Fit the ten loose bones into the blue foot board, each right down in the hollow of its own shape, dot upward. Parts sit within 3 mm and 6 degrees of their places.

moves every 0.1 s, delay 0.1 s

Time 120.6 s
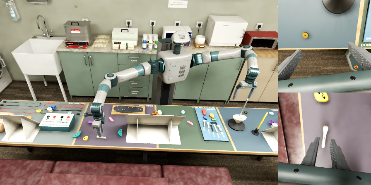C537 R425780484500600500517500598030e440711568 L722753562500600500400500491128e744680644

hold
R502498501
R503497501
hold
hold
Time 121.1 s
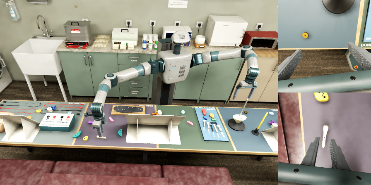C537 R426779484500600500517500598030e440711569 L722753562500600500400500491128e744680644

hold
R501508501e502498497 Le500501498
R501516501
R501523500
R501523500
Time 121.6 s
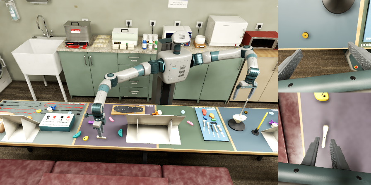C537 R426783484500600500517500598030e440711568 L722753562500600500400500491128e744680644

R501518501
R501511501
R501504502
hold
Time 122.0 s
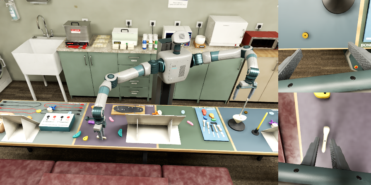C537 R426789484500600500517500598030e440712568 L722753562500600500400500491128e744680644

R500499501
R500499501500499500470
hold
hold
